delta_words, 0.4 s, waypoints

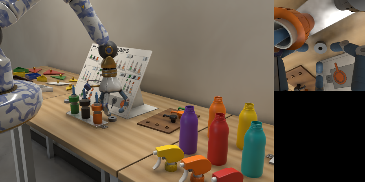R -103 402 1121, 4 100 -9, 26 8 96, 54, tips 0 -35 136, 30 18 136, -30 17 136. Base. Camera 435, 0 27 96, 100 1 0

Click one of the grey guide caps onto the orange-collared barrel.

R right 1 down 21 tipaway 0 close 26t500513495i483491492m516491492 B500500500
